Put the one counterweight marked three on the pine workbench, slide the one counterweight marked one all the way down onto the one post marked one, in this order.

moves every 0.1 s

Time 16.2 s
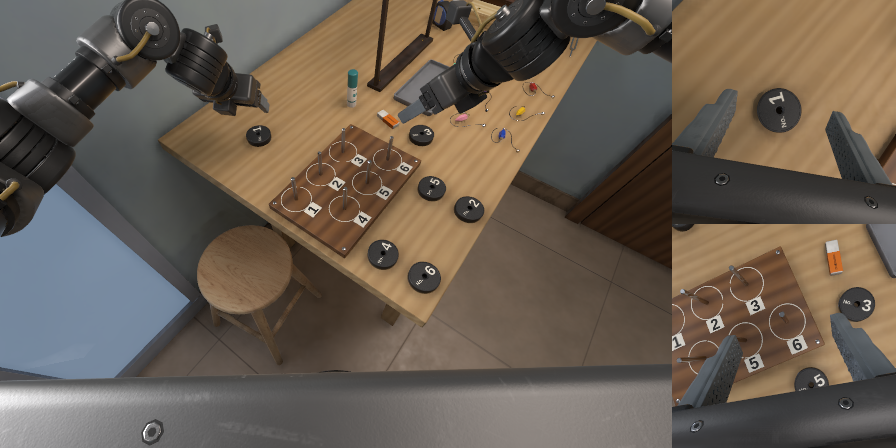C559 R541601374463583543575500566078e620552317 L453626401509584553599500484078e404575321

R540488491 L504538509495499501500
R526491495 L502523506
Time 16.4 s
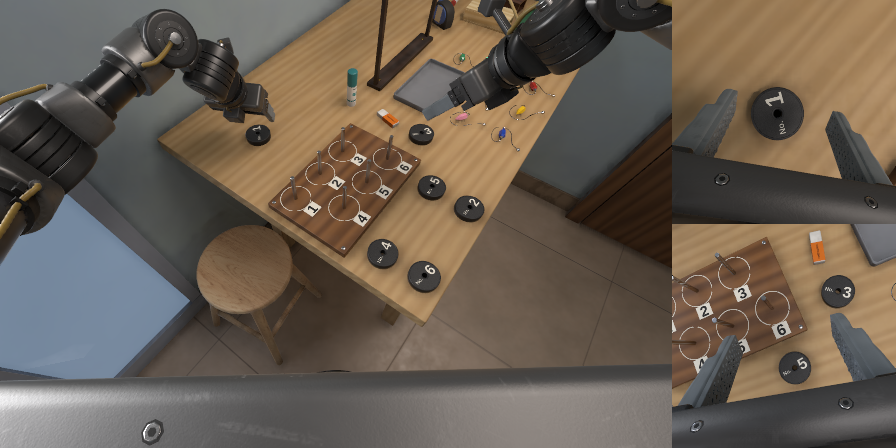C559 R550598373463583542575500566078e626550312 L454633403507586550599500485078e409576322

R512495497 L500511502
hold
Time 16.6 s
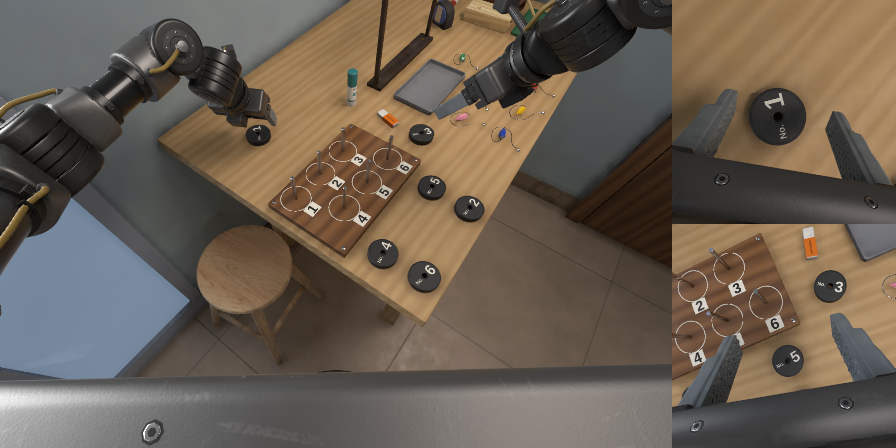C559 R553597372463583542575500566078e629549310 L454636404508587549599500485078e410577322

L500500500500500500500
L500500500
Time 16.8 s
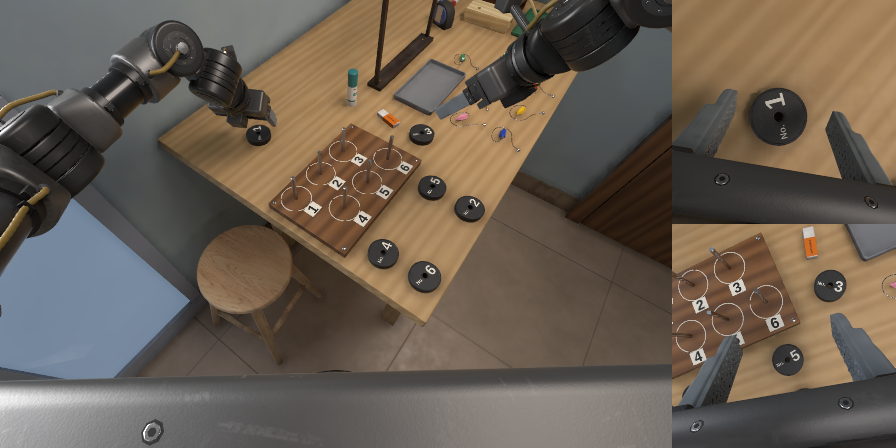C559 R554597372463583542575500566078e629549310 L454636404508587550599500485078e410577322

hold
hold
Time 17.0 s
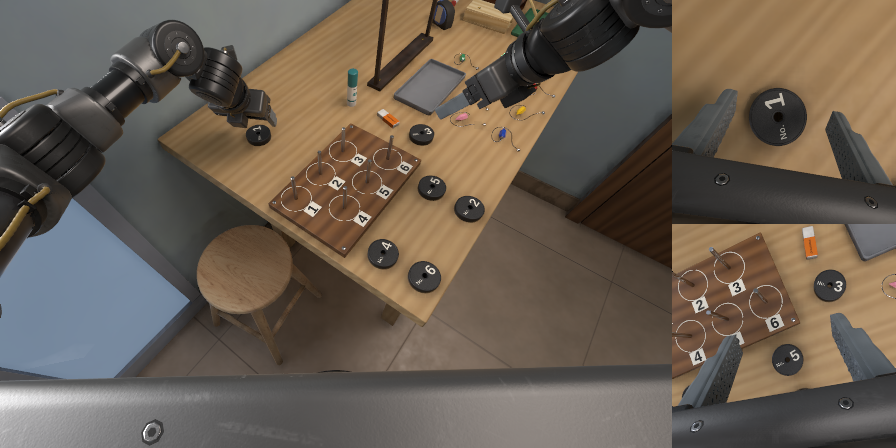C559 R554597372463583542575500566078e629549310 L454636404507587549599500485078e410577322

L500504500
L500509499
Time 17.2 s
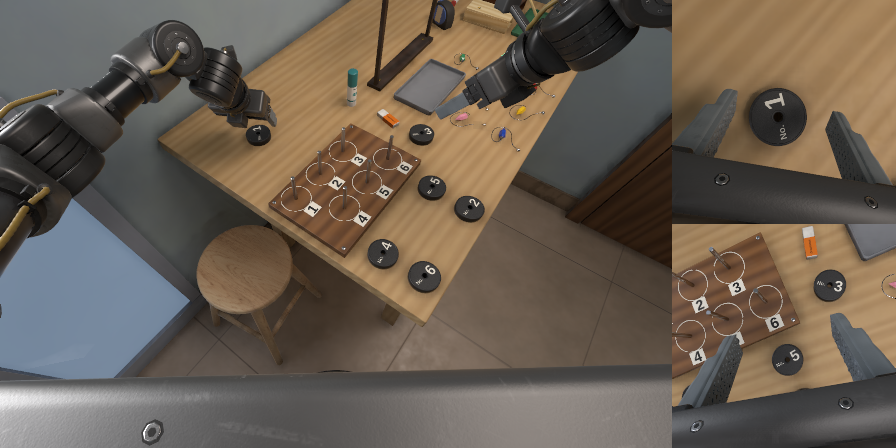C559 R554597372463583542575500566078e629549310 L454637404507587549599500485078e410577322

L500516499
L500520500
